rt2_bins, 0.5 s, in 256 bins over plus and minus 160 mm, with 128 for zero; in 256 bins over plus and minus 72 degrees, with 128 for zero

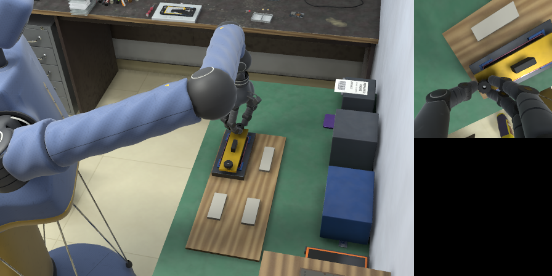R 714 147 891, 0 1 -100, -78 -63 -1, 18, tips 0 -21 176, 15 20 177, -15 19 177. Camera 577 -1273 2140, 1 74 -68, 100 -6 -5

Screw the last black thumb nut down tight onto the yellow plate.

0 129 126 128 127 129 34 250 128 128 128 128 128 128 128 128 128
